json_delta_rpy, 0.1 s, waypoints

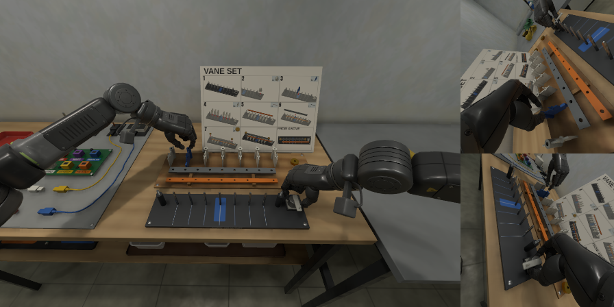R 438 -173 854, 1 0 -100, 68 73 1, 12, tips 15 28 124, 15 65 125, 7 45 62, -10 43 56, -22 42 51. L 617 145 896, 26 -5 -96, -9 99 -8, 4, tips 15 -33 124, 16 -61 125, 7 -44 75, -10 -40 66, -21 -39 59. Base. Head 0 32. Camera 170 0 1265, 74 0 -67, 0 -100 0

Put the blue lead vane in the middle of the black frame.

{"right": {"position": {"x": 0.0, "y": -0.5, "z": -0.1}, "rotation": {"roll": 0.3, "pitch": -0.3, "yaw": 0.0}, "grip": 0.00, "thumb": {"thumb_x": 0.0, "thumb_y": 17.0, "thumb_z": -5.0}, "index": {"index_x": 3.0, "index_y": -18.0, "index_z": -6.0}, "middle": {"middle_x": 0.0, "middle_y": 0.0, "middle_z": -0.1}, "ring": {"ring_x": 0.6, "ring_y": -1.4, "ring_z": 0.2}, "little": {"little_x": 0.8, "little_y": -1.0, "little_z": 0.8}}, "left": {"position": {"x": -1.0, "y": -0.1, "z": 0.6}, "rotation": {"roll": -0.1, "pitch": 0.0, "yaw": 0.2}, "grip": 0.04, "thumb": {"thumb_x": 0.2, "thumb_y": -0.7, "thumb_z": -0.1}, "index": {"index_x": -0.1, "index_y": -0.2, "index_z": 0.0}, "ring": {"ring_x": -0.1, "ring_y": 0.2, "ring_z": 0.7}, "little": {"little_x": 0.3, "little_y": 0.0, "little_z": 0.6}}, "base": {"forward": 0.3, "left": -0.5, "turn_left": 0.0}, "head": {"pan": -0.1, "tilt": -0.2}}
